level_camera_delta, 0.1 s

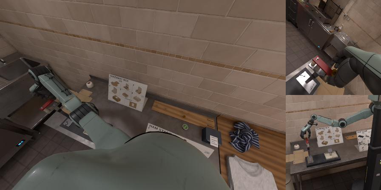R -672 559 398, -4 100 2, -99 -4 15, 40, tips 20 27 149, 31 86 150, 8 86 150, -13 48 80. Base. Head 24 53. Camera 913, 0 80 60, 100 0 0

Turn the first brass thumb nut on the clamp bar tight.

R514501475500500500499t500500500i500500500m500500500r500500500 B500500500
